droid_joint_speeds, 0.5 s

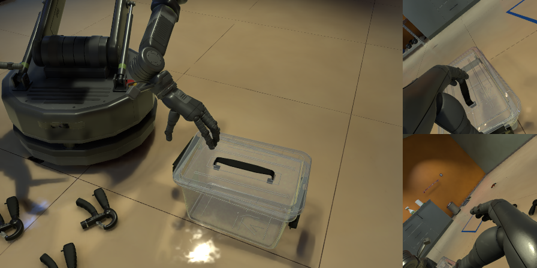R joints -6 21 -19 97 -24 40 109, 343 -64 430, 17 98 -3, 98 -17 13, 96, tips 15 -12 123, 21 106 124, 4 106 125, -13 107 122, -28 104 102. L joints 8 20 -7 97 148 66 -85, 416 397 281, 13 11 -99, -39 -91 -15, 96, tips 15 15 121, 21 -109 123, 4 -109 124, -13 -110 120, -28 -107 100. Torso joints 24. Camera 1126 407 872, -78 2 -62, 1 100 2

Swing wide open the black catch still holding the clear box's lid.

[0.00, 0.00, 0.00, 0.00, 0.00, 0.00, 0.00, 0.00, 0.000, 0.000, 0.000, 0.000, 0.000, 0.000, 0.000, 0.000, 0.000, 0.000, 0.000, 0.000, 0.000, 0.000, 0.000, 0.40, -0.12, 0.10, -0.58, 0.23, 0.06, -0.52, 0.00, 0.000, 0.000, 0.000, 0.000, 0.000, 0.000, 0.000, 0.000, 0.000, 0.000, 0.000, 0.000, 0.000, 0.000, 0.000, 0.000]
